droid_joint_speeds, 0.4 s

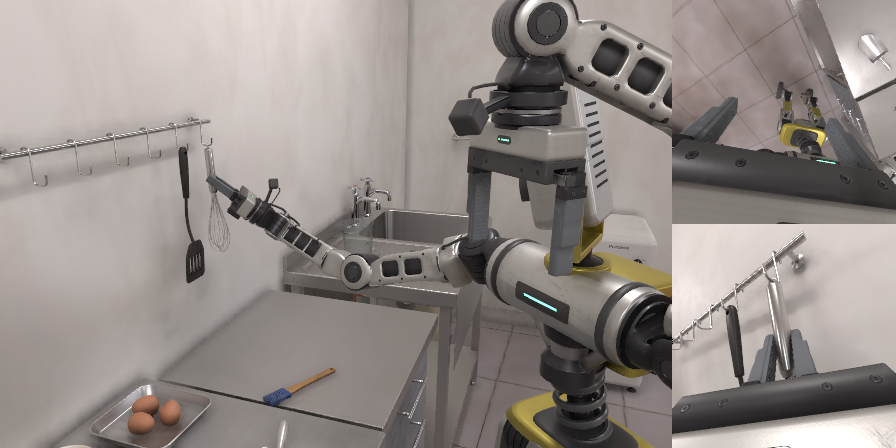R joints 56 50 44 38 -67 48 -105, 481 -766 438, 73 -25 63, -30 -95 -2, 19. L joints 166 19 -144 61 -26 115 -159, 376 223 540, 0 0 -100, 0 -100 0, 110. Torso joints 484. Camera 760 646 719, -39 -88 -28, -91 41 -1

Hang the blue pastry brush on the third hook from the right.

[0.00, -0.01, 0.00, 0.01, 0.00, -0.01, -0.01, 0.70, 0.00, 0.00, 0.00, 0.00, 0.00, 0.00, 0.00, 0.00, 0.000]
